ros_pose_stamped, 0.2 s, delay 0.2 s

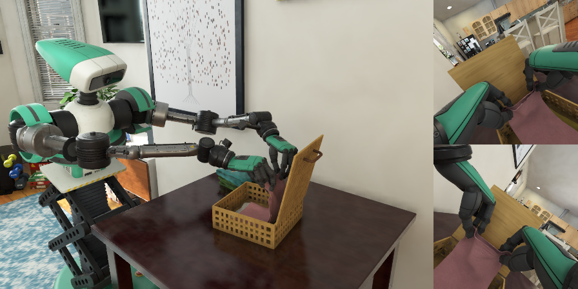R 764 184 907, 53 21 -82, 79 23 57, 0, tips 14 39 125, 25 49 125, 7 52 126, -10 43 56, -22 41 51. L 751 276 907, 23 -25 -94, -95 16 -28, 0, tips 17 -39 124, 25 -52 126, 3 -44 124, -10 -43 56, -22 -42 51. Camera 1264 -603 1352, -63 71 -32, 75 66 -3
right_pose: {position: {x: 0.7638, y: 0.1837, z: 0.9070}, orientation: {x: 0.566, y: 0.768, z: 0.254, w: 0.157}}
right_gripper: {position: 0.0000}
right_thumb: {thumb_x: 0.0140, thumb_y: 0.0393, thumb_z: 0.1249}
right_index: {index_x: 0.0253, index_y: 0.0495, index_z: 0.1255}
right_middle: {middle_x: 0.0068, middle_y: 0.0517, middle_z: 0.1257}
right_ring: {ring_x: -0.0097, ring_y: 0.0428, ring_z: 0.0560}
right_little: {little_x: -0.0217, little_y: 0.0415, little_z: 0.0510}
left_pose: {position: {x: 0.7513, y: 0.2762, z: 0.9069}, orientation: {x: -0.623, y: 0.763, z: -0.172, w: 0.010}}
left_gripper: {position: 0.0000}
left_thumb: {thumb_x: 0.0168, thumb_y: -0.0386, thumb_z: 0.1243}
left_index: {index_x: 0.0254, index_y: -0.0521, index_z: 0.1257}
left_middle: {middle_x: 0.0030, middle_y: -0.0442, middle_z: 0.1242}
left_ring: {ring_x: -0.0100, ring_y: -0.0431, ring_z: 0.0560}
left_little: {little_x: -0.0218, little_y: -0.0416, little_z: 0.0511}

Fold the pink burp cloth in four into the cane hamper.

right_pose: {position: {x: 0.7552, y: 0.1829, z: 0.8959}, orientation: {x: 0.555, y: 0.784, z: 0.242, w: 0.140}}
right_thumb: {thumb_x: 0.0167, thumb_y: 0.0599, thumb_z: 0.1170}
right_index: {index_x: 0.0210, index_y: 0.0396, index_z: 0.1209}
right_middle: {middle_x: 0.0055, middle_y: 0.0421, middle_z: 0.1205}
right_ring: {ring_x: -0.0098, ring_y: 0.0430, ring_z: 0.0558}
right_little: {little_x: -0.0211, little_y: 0.0406, little_z: 0.0517}
left_pose: {position: {x: 0.7421, y: 0.2755, z: 0.8957}, orientation: {x: -0.613, y: 0.772, z: -0.166, w: 0.001}}
left_thumb: {thumb_x: 0.0170, thumb_y: -0.0569, thumb_z: 0.1173}
left_index: {index_x: 0.0217, index_y: -0.0420, index_z: 0.1216}
left_middle: {middle_x: 0.0048, middle_y: -0.0384, middle_z: 0.1207}
left_ring: {ring_x: -0.0101, ring_y: -0.0433, ring_z: 0.0558}
left_little: {little_x: -0.0212, little_y: -0.0408, little_z: 0.0514}
